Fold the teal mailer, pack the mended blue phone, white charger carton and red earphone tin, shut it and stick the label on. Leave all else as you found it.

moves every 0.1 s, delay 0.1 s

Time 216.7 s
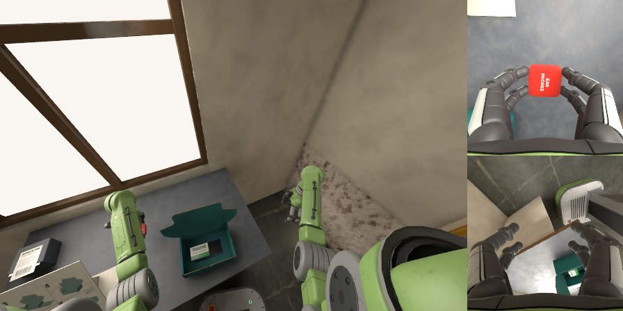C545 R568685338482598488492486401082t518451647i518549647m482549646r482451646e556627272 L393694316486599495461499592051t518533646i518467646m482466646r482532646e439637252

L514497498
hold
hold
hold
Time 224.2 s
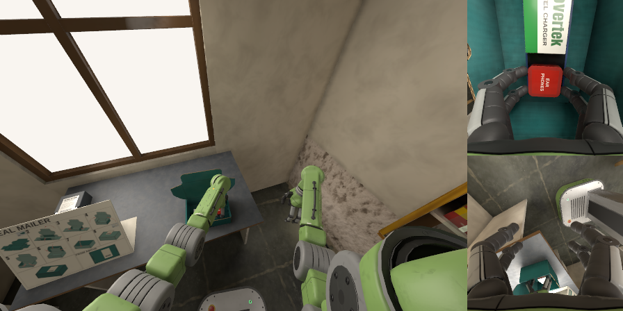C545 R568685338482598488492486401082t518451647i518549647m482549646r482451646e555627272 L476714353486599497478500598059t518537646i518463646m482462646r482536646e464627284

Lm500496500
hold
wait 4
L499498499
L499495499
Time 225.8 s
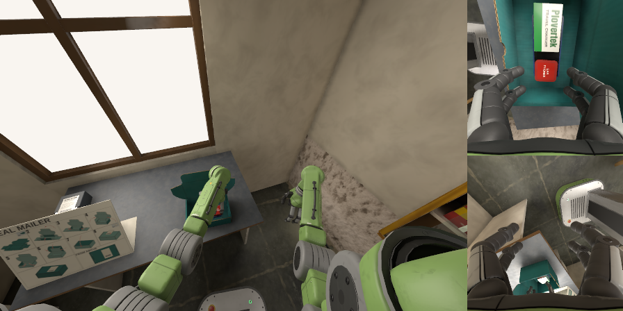C545 R568685338482598488492486401082t518451647i518549647m482549646r482451646e555627272 L476696352487599498478499598068t518542646i518459646m482458646r482542646e463626279

hold
R484489511501498502500t500502500i500497500m500497500r500503500 L477494491501500496500t500497500i500503500m500503500r500497500
R469478523502496503500t500507500i500492500m500491500r500509500 L456488481502500492500t500491500i500508500m500508500r500492500e473517471
R461473528503495504500t500511500i500488500m500488500r500513500 L450481471501500493500t500488500i500512500m500512500r500488500
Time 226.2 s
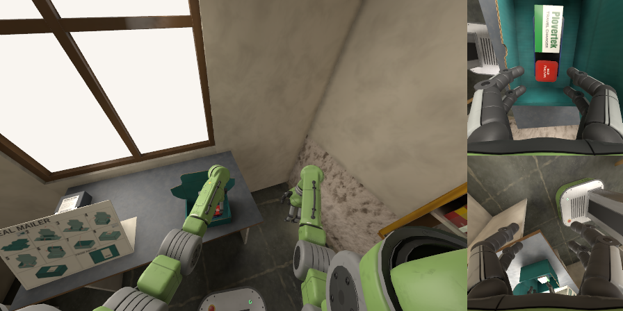C545 R563683341480597488494487401080t518452647i518548647m482548646r482452646e554625274 L470694349490599498478500598065t518540646i518460646m482459646r482540646e457629272

R460474527502495504500t500509500i500488500m500488500r500512500 L454474467500500496500t500488500i500512500m500512500r500488500
R462474528502496505500t500507500i500488500m500488500r500512500 L458470467500500498500t500488500i500512500m500512500r500488500
R464475528503496505500t500510500i500488500m500488500r500512500 L459468471500500498500t500498500i500503500m500503500r500497500
R465475529503496505500t500512500i500488500m500488500r500512500 L457465480500500496500t500493499i500510498m500510498r500490498
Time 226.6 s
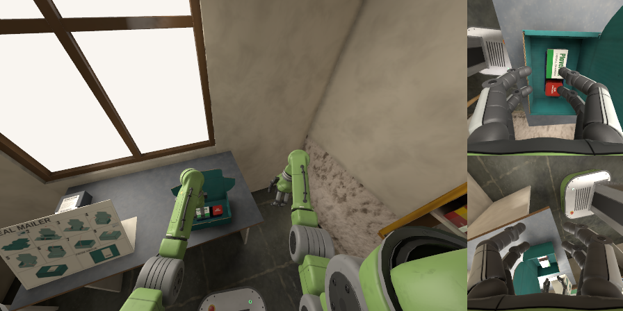C545 R548672354475596489502489401054t518463647i518534647m482534647r482467646e553618285 L453683337497600500479499598035t518525646i518474646m482473646r482526646e451631259

R464475528502495505500t500512500i500495500m500495500r500505500 L455463489500500494500t500497500i500503500m500503500r500497500
R462476527502495505500t500505500i500495500m500495500r500505500 L454464502500500491500t500496499i500505499m500505499r500495499
R460478527503496505500i500499500m500499500r500501500 L454465513501500488500t500491498i500512497m500512497r500488497
R457483525503496504500t500504498i500492498m500492498r500508498 L456466524502500487500t500499500i500501500m500501500r500499500
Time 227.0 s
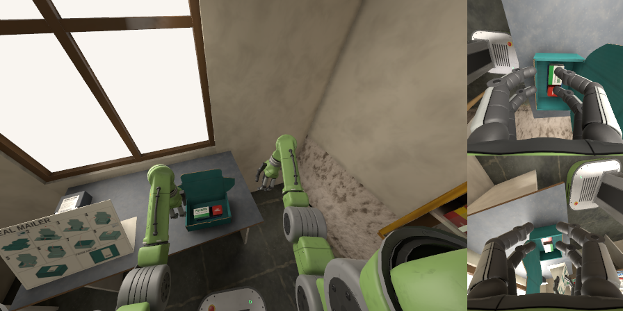C545 R531662366469595490510492401033t518475647i518525647m482525647r482476646e548611297 L434668335508600502479500598026t518521646i518479646m482479646r482521646e443624262

R454489522503495505500t500503500i500498500m500498500r500502500 L460469531503500486500t500503501i500497501m500497501r500503501
R453498517503495505500t500504499i500494499m500495499r500505499 L469478539504500484500i500493502m500494502
R452505513503496505500t500509498i500488497m500488497r500511497 L480489544504500484500r500504501
R452512508503496504500t500500501i500501501m500501501r500498501 L500508541503500488500
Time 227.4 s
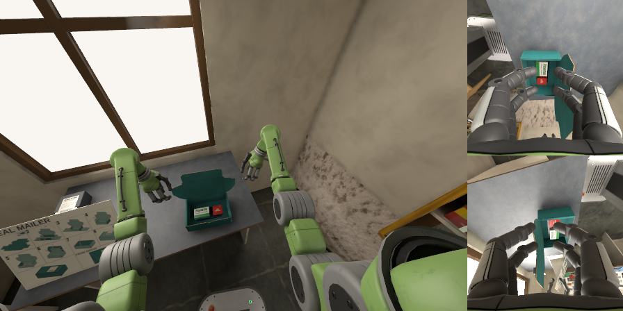C545 R511659375464593490517496402024t518479646i518520646m482520646r482480646e541608305 L419657349530595506479501598028t518522646i518479646m482479646r482521646e429612279

R455516505503496504500t500497501 L517524532503499493500
R473512501 L519521516502499497500
L510507504
hold
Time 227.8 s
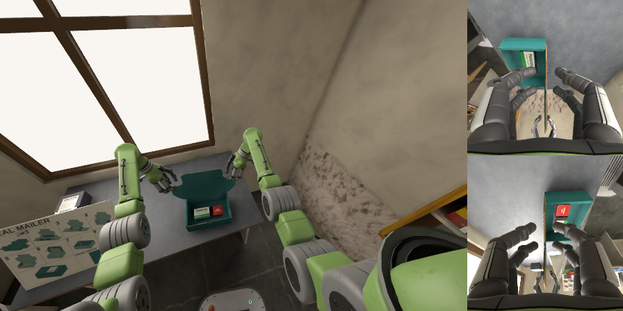C545 R496664376461592490522499402027t518478646i518521647m482521647r482478647e536609306 L424664360540591507479501598029t518523646i518478646m482478646r482522646e429614284

R502499497501500501500
hold
hold
hold
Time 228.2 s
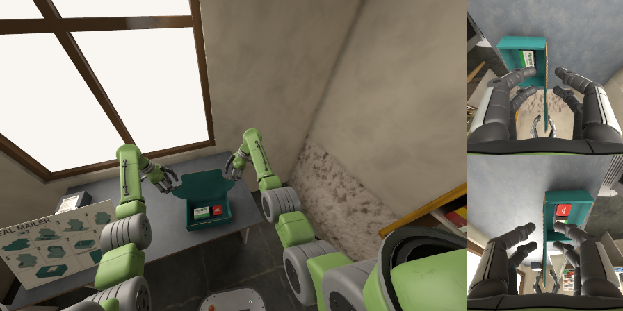C545 R496664377460591491522500402027t518478646i518522647m482522647r482478647e536610306 L424664361540591508479500598029t518523646i518478646m482478646r482522646e429614285

L501500500
L502499499
hold
hold
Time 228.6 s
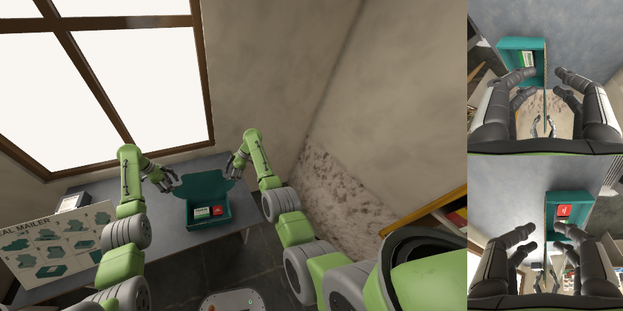C545 R496664377460591491522500402027t518478646i518522647m482522647r482478647e536610306 L424664361540591508479500598029t518523646i518478646m482478646r482522646e429614284

hold
hold
R502500501 L502500502 B499500501
R504500503500501500500 L504500506500501500500 B496499504
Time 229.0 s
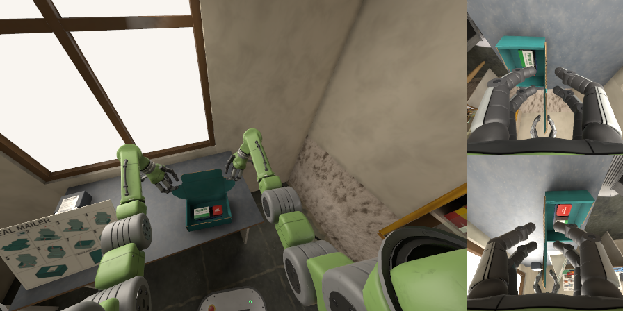C545 R496664377460591491522500402027t518478646i518522647m482522647r482478647e536610306 L424664361539591508479500598029t518523646i518478646m482478646r482522646e429614285

R507499506500502500500 L506499510 B493499507
R508497506501502500500 L507497511501502500500 B491498509
R508497505501502500500 L507497509 B491498508
R505499502 L505498505 B494499506
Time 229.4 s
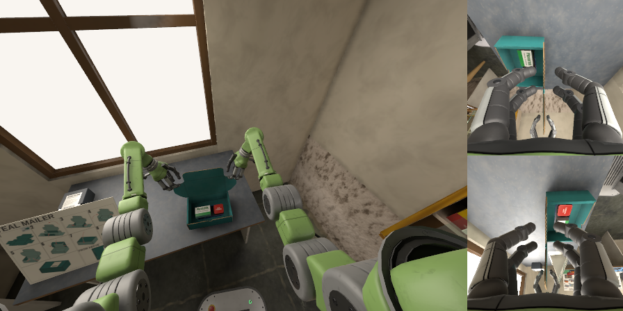C545 R498664379460591492519500402028t518478646i518522647m482522647r482478647e537609307 L426664366540591507481500598029t518523646i518478646m482478646r482522646e429612288

hold
hold
hold
hold
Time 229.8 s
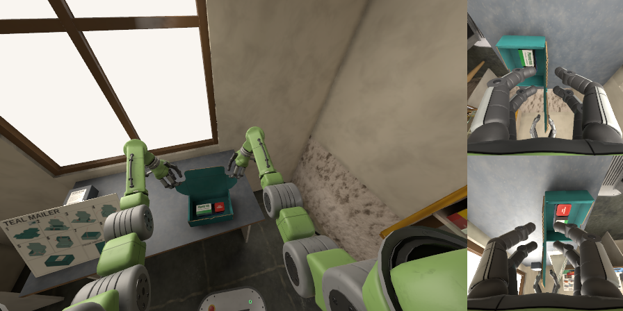C545 R499664381460591493519500402028t518478646i518522647m482522647r482478647e537608309 L427664367540591508481500598029t518523646i518478646m482478646r482522646e429611290

R501499498
hold
hold
hold
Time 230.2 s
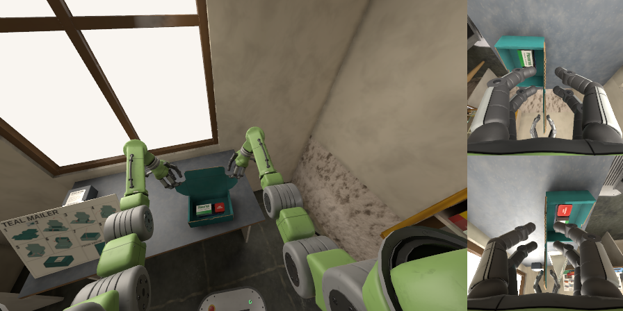C545 R499664381460591493519500402028t518478646i518522647m482522647r482478647e537609309 L427664367540591508481500598029t518523646i518478646m482478646r482522646e429612289

hold
hold
R502514498t500504500i500496500m500495500r500505500 L501513498t500496500i500504500m500504500r500497500
R504527497 L502527497500501500500r500496500
